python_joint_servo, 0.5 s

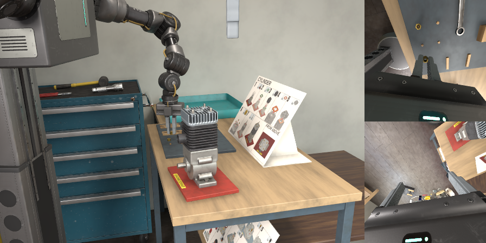R joints 128 25 -129 83 -74 36 141, 584 -292 498, 0 0 -100, 0 100 0, 110. L joints 71 49 -121 113 -51 -28 50, 351 333 80, 0 -1 -100, 99 -12 0, 12. Torso joints 916. Base. Camera 567 -979 518, -12 95 -29, 99 12 -4
right.servo_j([2.227, 0.441, -2.243, 1.446, -1.298, 0.624, 2.460])
right.gripper.move(0.110)
left.servo_j([1.242, 0.856, -2.103, 1.975, -0.892, -0.482, 0.880])
left.gripper.move(0.012)
torso.move(0.916)
base.move(0.000, 0.000, 0.000)

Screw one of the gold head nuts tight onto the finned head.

right.servo_j([2.228, 0.441, -2.243, 1.447, -1.299, 0.624, 2.461])
left.servo_j([1.431, 0.657, -1.988, 2.083, -1.173, -0.335, 1.570])
left.gripper.move(0.010)
